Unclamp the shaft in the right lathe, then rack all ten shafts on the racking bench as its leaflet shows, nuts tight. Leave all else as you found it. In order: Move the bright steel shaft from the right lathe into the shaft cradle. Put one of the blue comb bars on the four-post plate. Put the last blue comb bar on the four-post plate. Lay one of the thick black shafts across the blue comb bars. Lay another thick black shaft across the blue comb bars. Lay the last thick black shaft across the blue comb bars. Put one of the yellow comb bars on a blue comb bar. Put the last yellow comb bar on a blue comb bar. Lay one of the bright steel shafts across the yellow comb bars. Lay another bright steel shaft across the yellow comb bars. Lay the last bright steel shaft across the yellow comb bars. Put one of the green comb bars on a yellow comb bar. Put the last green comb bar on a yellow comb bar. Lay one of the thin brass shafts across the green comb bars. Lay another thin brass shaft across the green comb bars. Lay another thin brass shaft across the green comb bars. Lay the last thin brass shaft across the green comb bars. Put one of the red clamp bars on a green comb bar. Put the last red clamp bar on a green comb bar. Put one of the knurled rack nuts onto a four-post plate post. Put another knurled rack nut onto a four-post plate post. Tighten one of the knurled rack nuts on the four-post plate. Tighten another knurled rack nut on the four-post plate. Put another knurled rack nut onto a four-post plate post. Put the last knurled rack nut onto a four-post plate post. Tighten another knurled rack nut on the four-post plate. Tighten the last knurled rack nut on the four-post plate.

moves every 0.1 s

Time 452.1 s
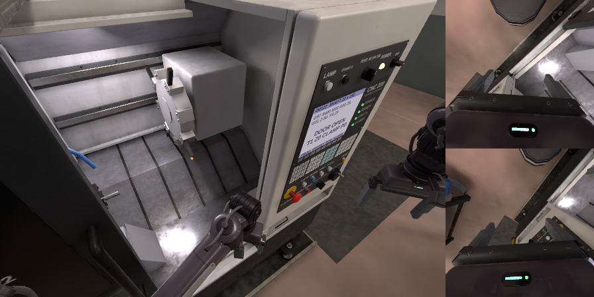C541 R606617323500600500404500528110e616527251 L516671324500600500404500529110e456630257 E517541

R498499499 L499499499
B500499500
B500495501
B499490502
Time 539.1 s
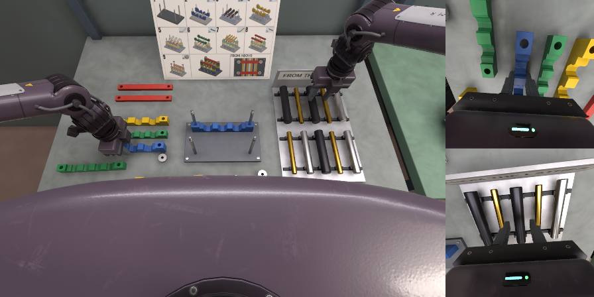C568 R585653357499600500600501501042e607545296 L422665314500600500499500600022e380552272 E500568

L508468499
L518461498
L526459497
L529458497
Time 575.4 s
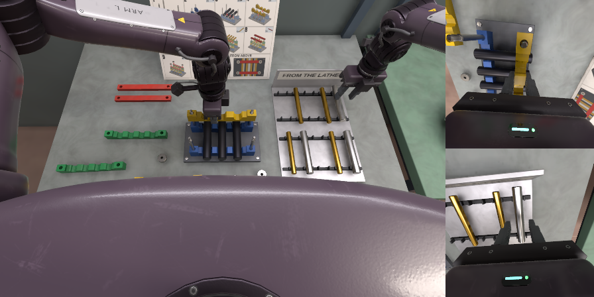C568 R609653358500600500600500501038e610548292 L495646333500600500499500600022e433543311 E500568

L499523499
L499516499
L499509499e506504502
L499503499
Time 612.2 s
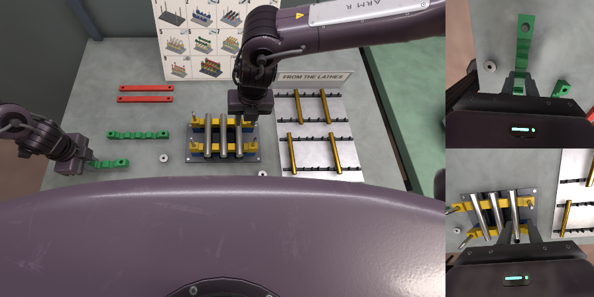C568 R521635325500600500600500501032e587537308 L401661299500600500494500600022e372549244 E500568

R543486516e528488485 L544473505500501500500
R547497519500500500500 L546474505
R547505519 L545475505500501500500
R546512517 L544474505
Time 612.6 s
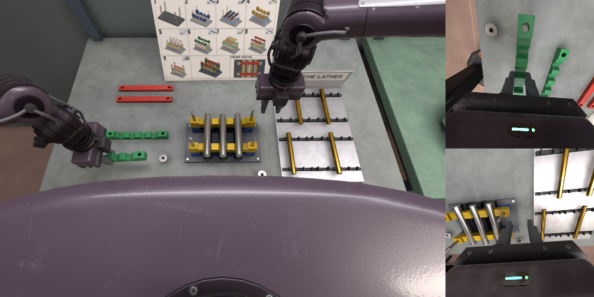C568 R540633333500600500600500501032e600534300 L419649301500600500495500600022e373548253 E500568

R545516517 L544474504
R545517517 L545474503
R546517518 L545475503499501500500
R546517518e509505493 L545476504e522487546
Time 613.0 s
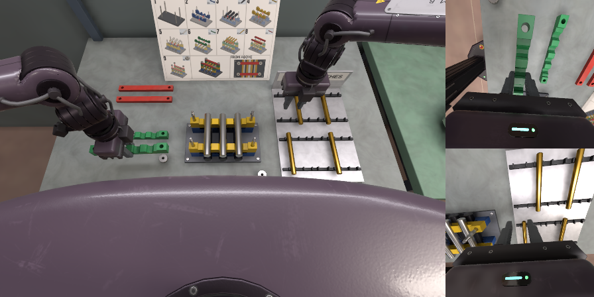C568 R560640341500600500600500501032e607538295 L438638303500600500496500600022e378545269 E500568

R545518518e506505496 L547480505500501500500e529483548
R545517518e504507497 L549486505e535481549
R545517517e503510499 L550493504e542482547
R545516517e502516499 L550497504500501499500e544489542
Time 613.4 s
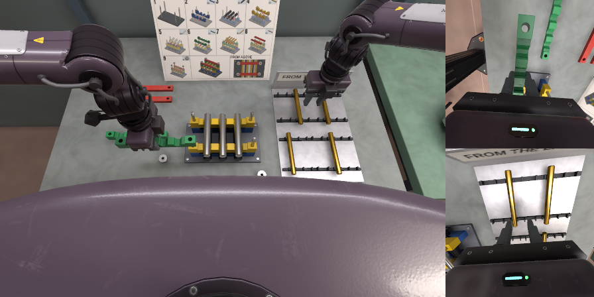C568 R579648349500600500600500501032e610540293 L459632306499600500497500600022e393537290 E500568

R544517517e499517502 L550499505e545497537
R542518517e496519505 L550500505e548499533
R532513513e495518505 L550499505e552491528
R515505504 L550499505500501500500e553492524
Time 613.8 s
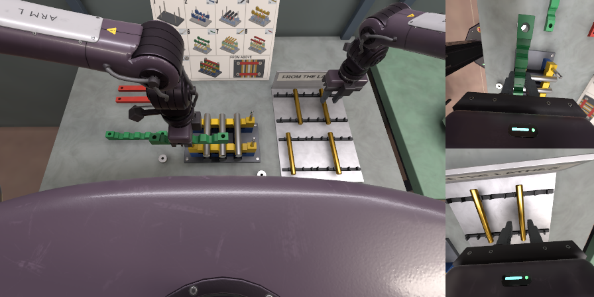C568 R597656357500600500600500501032e609548293 L481632308500600500498500600022e414535304 E500568

L548500504e550499519
R498498498 L546502503e546504514
L533502502501501499500e533505508
L515501501e515502503
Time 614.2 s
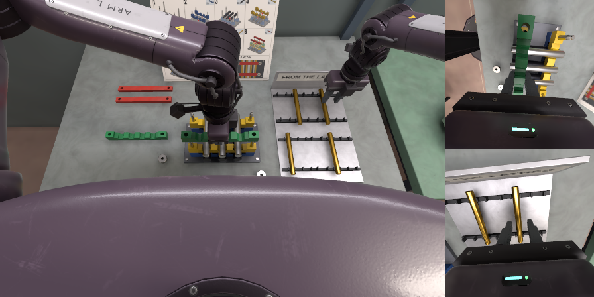C568 R597657357500600500600500501032e609548293 L500633310499600500499500600022e433535311 E500568

L502500500500500499500
hold
hold
L499499499
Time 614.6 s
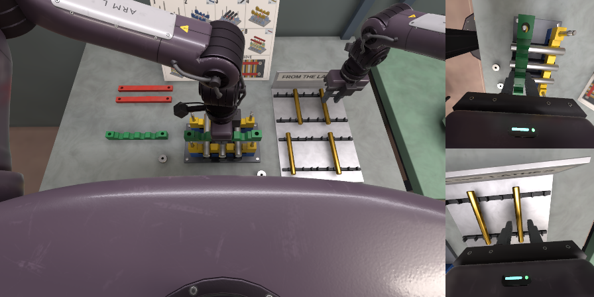C568 R597656357500600500600500501032e610548293 L502633310500600500499500600022e434535311 E500568

L499499499
R499499498 L497499499
R498499498
hold
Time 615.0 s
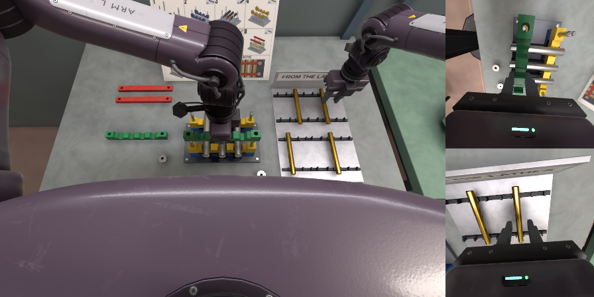C568 R597656357500600500600500501032e609548293 L501633310500600500499500600022e433535311 E500568

hold
hold
L499500499
L499501499
